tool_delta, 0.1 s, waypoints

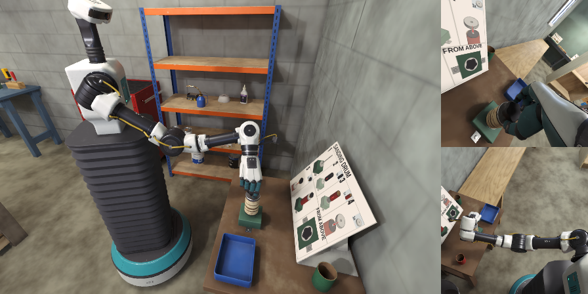R 120 554 561, -1 100 0, 2 0 -100, 24, tips 16 19 124, 15 72 125, 6 44 73, -10 40 65, -21 39 58. Base. Camera 717, 0 54 84, 100 1 0

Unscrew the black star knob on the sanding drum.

R499501500500500470484t502537487i506463485m500500499r500500499l501499499 B500500500
